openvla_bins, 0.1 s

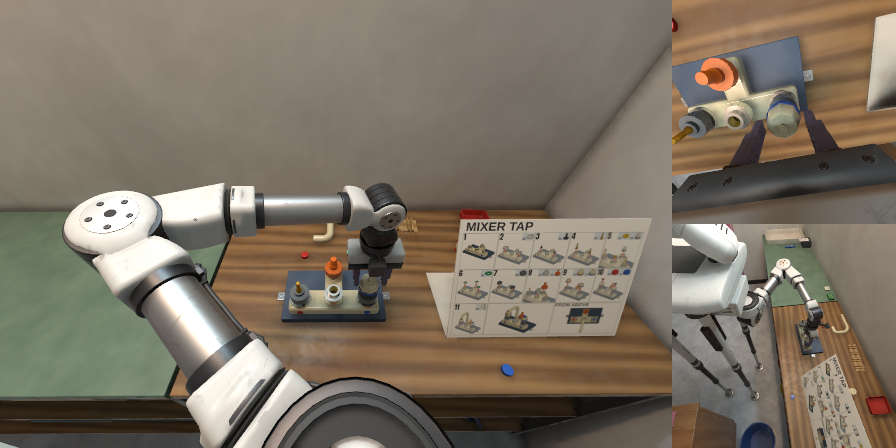R 80 130 592, 0 71 70, 100 -2 2, 55. Base. Head 11 45. Camera 1446, 0 -71 -70

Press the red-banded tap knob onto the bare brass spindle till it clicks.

134 115 123 128 124 124 138 128 128 128 128 128
